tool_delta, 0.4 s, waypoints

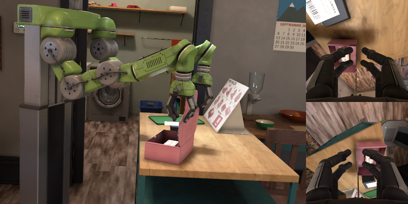R 129 306 1359, 4 99 13, -93 -1 36, 26, tips 18 -21 146, 18 21 147, -18 21 146, -18 -21 147. L 231 305 1631, -6 99 -12, 93 1 -36, 20, tips 18 19 146, 18 -18 145, -18 -17 146, -18 17 145. Base. Camera 1364, 1 18 98, 100 -6 0

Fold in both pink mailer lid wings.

R499501520500500500499t500501499i500500500m500500500r500500500 L499500522500500500505t500503501i500497501m500496501r500504501 B500501500
